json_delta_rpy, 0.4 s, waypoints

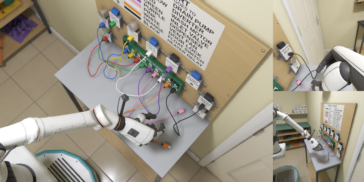R 669 -271 166, 70 -3 -71, -9 -100 -4, 15, tips 22 41 176, 22 93 178, 9 62 105, -14 57 94, -31 55 84. Base. Camera 362 -460 1368, 27 27 -92, 69 -72 -1

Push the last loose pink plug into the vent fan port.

{"arm": {"position": {"x": 95.8, "y": -13.7, "z": -31.5}, "rotation": {"roll": -0.4, "pitch": -0.2, "yaw": -8.4}, "thumb": {"thumb_x": -0.1, "thumb_y": 0.2, "thumb_z": 0.0}, "index": {"index_x": -0.2, "index_y": -0.4, "index_z": 0.0}, "middle": {"middle_x": -0.2, "middle_y": 0.4, "middle_z": -0.3}, "ring": {"ring_x": -0.1, "ring_y": 0.1, "ring_z": -0.1}, "little": {"little_x": 0.3, "little_y": -0.1, "little_z": 0.0}}, "base": {"forward": 0.1, "left": 0.0, "turn_left": 0.0}}
